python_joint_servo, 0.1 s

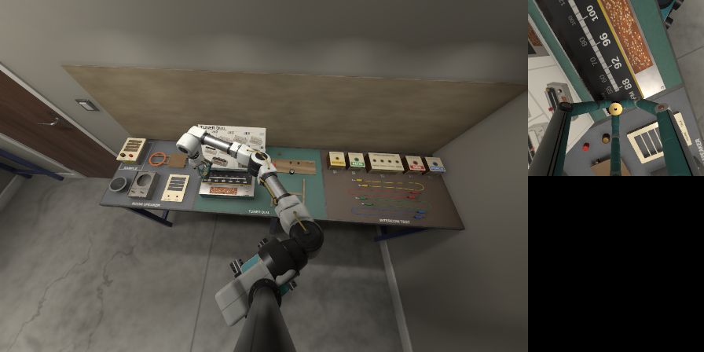R joints 76 14 -67 51 -113 96 128, 673 -38 115, 0 0 -100, 8 100 0, 18, tips 0 -16 199, 12 7 199, -15 7 199. Torso joints 436. Base. Head -35 62. Camera 36 -43 1080, 38 -26 -89, -57 -82 0
arm.servo_j([1.334, 0.237, -1.174, 0.892, -1.968, 1.675, 2.242])
arm.gripper.move(0.018)
arm.move_thumb(0.000, -0.016, 0.199)
arm.move_index(0.012, 0.007, 0.199)
arm.move_middle(-0.015, 0.007, 0.199)
torso.move(0.436)
base.move(0.000, 0.000, 0.000)
head.move(-0.606, 1.084)

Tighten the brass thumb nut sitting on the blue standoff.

arm.servo_j([1.315, 0.230, -1.126, 0.900, -2.018, 1.693, 2.893])
arm.gripper.move(0.003)
arm.move_thumb(0.000, 0.001, 0.192)
arm.move_index(-0.013, -0.001, 0.189)
arm.move_middle(0.008, -0.008, 0.189)
head.move(-0.603, 1.085)
